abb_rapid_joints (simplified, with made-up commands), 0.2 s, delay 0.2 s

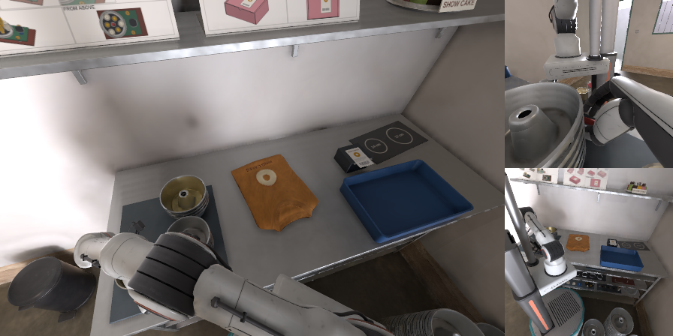R joints -96 61 70 -124 -138 100, 53 430 902, 45 -45 -77, -53 -83 17, 31, tips 21 39 177, 34 91 178, 9 92 178, -14 57 93, -30 55 84. Torso joints 583. Base. Head 26 50. Camera 8 194 1645, 58 28 -77, 44 -90 0
MoveAbsJ [-95.6,61.2,69.9,-124.5,-138.1,100.4], v10, fine, tool0;
g_MoveTo 30.8;
Set_thumb [21.2,39.5,177.0];
Set_index [33.7,91.3,177.9];
Set_middle [9.3,91.9,177.5];
Set_ring [-13.8,57.5,92.8];
Set_little [-30.5,55.3,84.2];
Set_torso [583.4];
Set_base [0.0,0.0,0.0];
Set_head [26.1,50.0];

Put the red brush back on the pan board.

MoveAbsJ [-95.6,59.9,70.4,-123.3,-139.6,101.6], v30, fine, tool0;
g_MoveTo 29.5;
Set_thumb [21.3,40.8,177.0];
Set_index [33.7,91.5,177.9];
Set_middle [9.3,92.2,177.6];
Set_ring [-13.9,57.5,92.9];
Set_little [-30.0,55.4,84.1];
Set_base [0.1,0.1,0.0];
